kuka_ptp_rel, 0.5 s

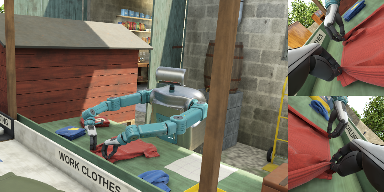R joints 97 16 -83 41 117 -51 -52, 728 -73 37, 10 18 -98, 45 87 21, 0, tips 16 44 122, 23 55 125, 4 53 124. L joints 99 17 -88 41 122 -49 -53, 728 79 36, 10 -18 -98, -46 86 -21, 0, tips 14 -42 122, 17 -55 125, 4 -53 124. Torso joints 167. Base. Camera 1670 1305 718, -68 -70 -20, -72 69 6

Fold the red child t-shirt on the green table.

R: PTP_REL {A1 -0.85, A2 -0.87, A3 0.18, A4 -0.76, A5 -0.28, A6 0.66, A7 -0.43}
L: PTP_REL {A1 -0.93, A2 -0.97, A3 0.23, A4 -0.85, A5 -0.32, A6 0.65, A7 -0.42}
